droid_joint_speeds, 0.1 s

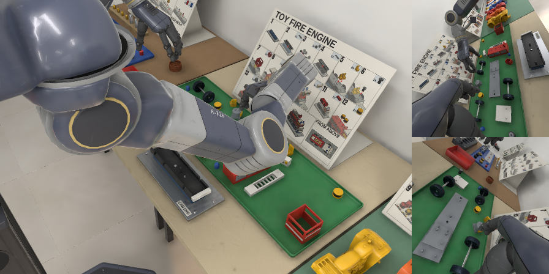R joints 5 56 -55 38 78 -64 -68, 585 11 76, 0 0 -100, 12 99 0, 94, tips 15 -7 124, 24 101 126, 6 101 125, -10 40 66, -21 39 60. L joints 37 29 -8 95 47 -115 -68, 439 292 195, 0 0 -100, -47 88 0, 96, tips 15 12 123, 21 -106 124, 4 -106 125, -13 -107 122, -28 -104 102. Torso joints 692. Base. Camera -5 -564 748, 43 59 -68, 81 -58 1

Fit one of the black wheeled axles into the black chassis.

[0.00, 0.00, 0.00, 0.00, 0.00, 0.00, 0.00, 0.03, 0.000, 0.000, 0.000, 0.000, 0.000, 0.000, 0.000, 0.000, 0.000, 0.000, 0.000, 0.000, 0.000, 0.000, 0.000, 0.00, 0.00, 0.00, 0.00, 0.00, 0.00, 0.00, 0.00, 0.000, 0.000, 0.000, 0.000, 0.000, 0.000, 0.000, 0.000, 0.000, 0.000, 0.000, 0.000, 0.000, 0.000, 0.000, 0.000, 0.000, 0.000, 0.00]
